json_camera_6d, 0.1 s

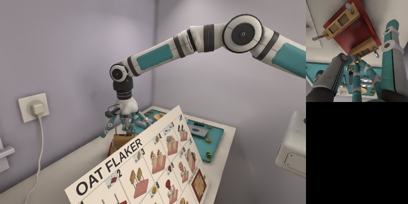R -105 119 731, 5 92 38, -11 -37 92, 10, tips 0 -13 147, 102 -33 138, 7 11 147, -8 11 147, -101 -33 138. Base. Camera 1259, 4 -93 -36
{"arm": {"position": [-0.105, 0.119, 0.731], "rotation": [-0.992, 0.091, -0.084, -0.112, -0.369, 0.922], "gripper": 0.010, "thumb": [0.000, -0.013, 0.147], "index": [0.102, -0.033, 0.138], "middle": [0.007, 0.011, 0.147], "ring": [-0.008, 0.011, 0.147], "little": [-0.101, -0.033, 0.138]}, "base": [0.000, 0.000, 0.000]}

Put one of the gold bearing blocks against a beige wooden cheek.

{"arm": {"position": [-0.105, 0.122, 0.733], "rotation": [-0.992, 0.094, -0.080, -0.109, -0.370, 0.923], "gripper": 0.000, "thumb": [0.000, -0.009, 0.145], "index": [0.106, -0.035, 0.134], "middle": [0.004, 0.007, 0.145], "ring": [-0.007, 0.009, 0.146], "little": [-0.101, -0.033, 0.138]}, "base": [0.000, 0.000, 0.000]}
